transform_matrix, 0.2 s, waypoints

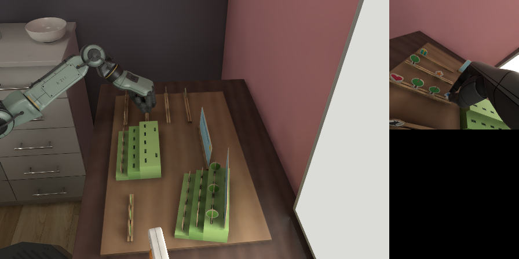R 599 -239 68, 9 -10 -99, 50 -86 13, 0, tips 20 49 148, 23 64 150, 8 53 83, -14 49 74. Base. Camera -143 -947 797, 65 43 -63, 58 -82 3
matrix: 0.863 0.498 0.088 0.599 0.505 -0.858 -0.100 -0.239 0.025 0.130 -0.991 0.068; gripper: 0.000; thumb: 0.020 0.049 0.148; index: 0.023 0.064 0.150; middle: 0.008 0.053 0.083; ring: -0.014 0.049 0.074
base: 0.000 0.000 0.000

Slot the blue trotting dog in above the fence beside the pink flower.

matrix: 0.863 0.498 0.086 0.572 0.504 -0.858 -0.099 -0.246 0.025 0.129 -0.991 0.093; thumb: 0.021 0.059 0.144; index: 0.024 0.053 0.146; middle: 0.008 0.053 0.079; ring: -0.014 0.050 0.071
